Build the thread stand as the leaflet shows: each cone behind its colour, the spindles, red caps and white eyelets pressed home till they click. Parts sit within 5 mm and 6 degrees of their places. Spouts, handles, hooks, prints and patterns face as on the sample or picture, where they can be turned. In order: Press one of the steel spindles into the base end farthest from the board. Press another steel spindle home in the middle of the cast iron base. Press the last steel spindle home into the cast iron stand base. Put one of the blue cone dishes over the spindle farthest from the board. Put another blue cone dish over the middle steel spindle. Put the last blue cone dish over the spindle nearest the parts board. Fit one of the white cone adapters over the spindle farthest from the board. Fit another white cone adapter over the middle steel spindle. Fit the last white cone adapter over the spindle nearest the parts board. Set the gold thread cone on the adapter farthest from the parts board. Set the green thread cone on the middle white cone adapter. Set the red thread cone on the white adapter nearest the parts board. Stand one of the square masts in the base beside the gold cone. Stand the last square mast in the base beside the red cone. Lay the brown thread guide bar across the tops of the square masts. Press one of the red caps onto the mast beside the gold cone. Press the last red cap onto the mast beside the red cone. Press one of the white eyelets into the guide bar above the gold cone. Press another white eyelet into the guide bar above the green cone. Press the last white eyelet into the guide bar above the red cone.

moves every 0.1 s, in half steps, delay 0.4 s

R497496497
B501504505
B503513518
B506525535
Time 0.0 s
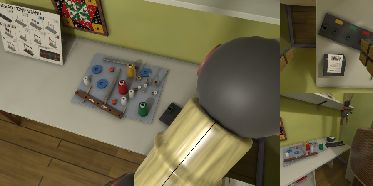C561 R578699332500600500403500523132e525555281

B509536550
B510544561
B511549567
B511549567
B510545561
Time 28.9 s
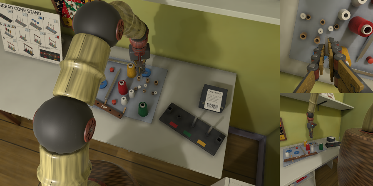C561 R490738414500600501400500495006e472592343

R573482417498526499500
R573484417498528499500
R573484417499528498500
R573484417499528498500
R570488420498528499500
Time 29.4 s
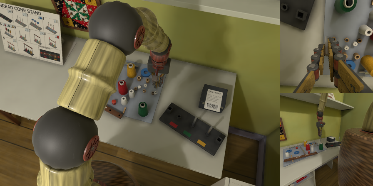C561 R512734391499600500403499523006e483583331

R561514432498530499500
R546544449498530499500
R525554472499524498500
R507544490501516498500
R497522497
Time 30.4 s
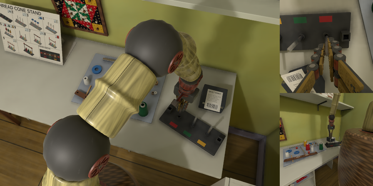C561 R537742364500600500420500561006e501584320

R501518498
R499512498501500498500
R499508498
R499510498
R499510498
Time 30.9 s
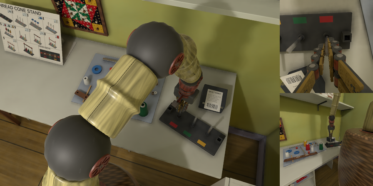C561 R537745364500600500420500561006e502586320

R499512498
R499512498
R499516498
R499522498
R499528498
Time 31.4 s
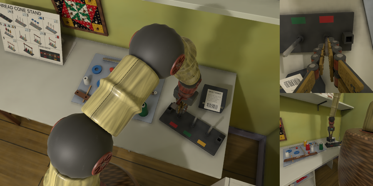C561 R537749364500600500420500561006e502589322

R499530498
hold
hold
R499512498
R499496498
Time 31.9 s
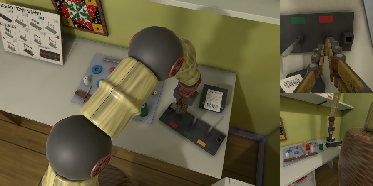C561 R537749364500600500420500561006e503590323

R499494498
R499492498
hold
hold
R499496498501500498540
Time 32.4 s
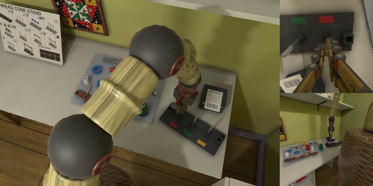C561 R537749364500600500420500561006e503590322

R501498498502500501540
R501498498502500501540
R501498498500500500540
R499498498500500500540
R498500499501500498540
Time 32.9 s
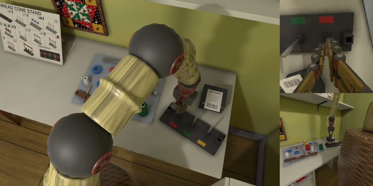C561 R537749364501600500420501561006e502589322

R496498499501500498540
R497490497500500500540
R497472497502500501533
R499454498
R496436507
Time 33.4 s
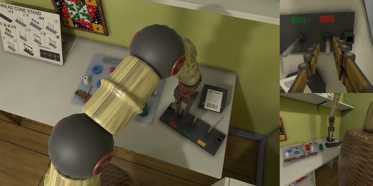C561 R537749364501600500420501561035e503589322

R489432524500502500500
R479460559
R471496587498504501500
R466522598498504501500
R465526600500504500500
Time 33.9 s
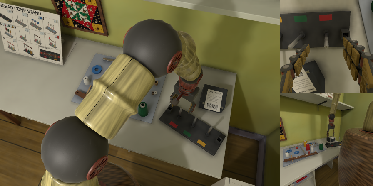C561 R537739365501600501421500561072e500583319

R461524593502504501500
R456522589504504501500
R450524588504504499500
R446528587502504499500
R442530586502504501500
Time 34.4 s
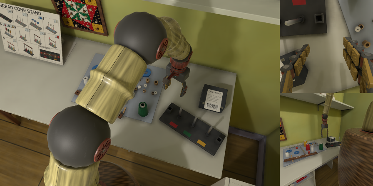C561 R529741390500600499423501563072e495589330

R440532581502504501500
R436532578502504501500
R434530573502506501500
R433530568
R435528561502504501500
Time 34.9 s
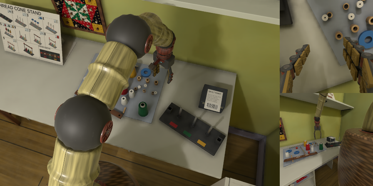C561 R516749413500600499425501567072e487603344

R446522543
R463512527
R482502512
Re497508510
R499496498
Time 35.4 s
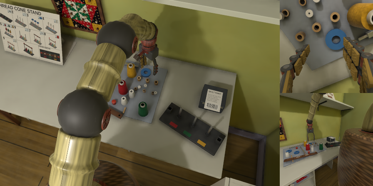C561 R500757431500600499428501569072e478618355

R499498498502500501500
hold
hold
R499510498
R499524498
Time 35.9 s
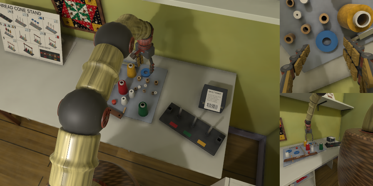C561 R496759435500600499428500570072e475621357

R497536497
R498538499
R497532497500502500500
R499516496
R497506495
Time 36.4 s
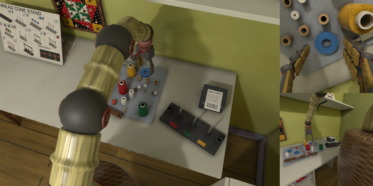C561 R496763435500600500428500570072e475623358

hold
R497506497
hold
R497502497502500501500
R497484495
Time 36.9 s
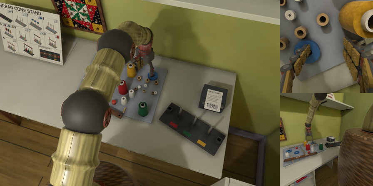C561 R496768435500600499429501570073e475629359

R497464495
R501446498
R500448494
R499466496
R497486497
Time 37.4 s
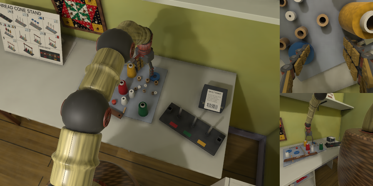C561 R495767435501600499429501570072e475628359

hold
R498498499
R501496498
R507494491500494500500
R515494485500488500500
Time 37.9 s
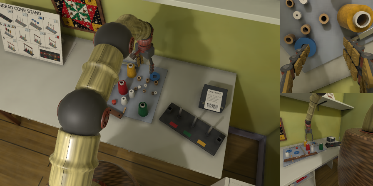C561 R495759435500600500429500570072e475621357

R526496480500482500500
R538496477500478500500
R541496474500476500500
R536496475500476500500
R529496479501482498500
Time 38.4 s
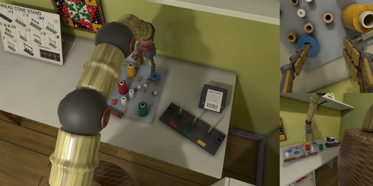C561 R498759434500600500425500566072e476620357

R518496487501488498500
R507496491500494500500
hold
hold
hold
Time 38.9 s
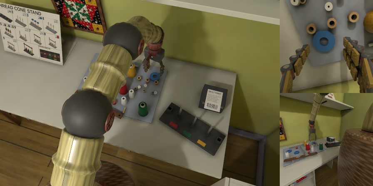C561 R508759428500600500413500550072e482618354

hold
hold
R499494496
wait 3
R499510498
R499526498
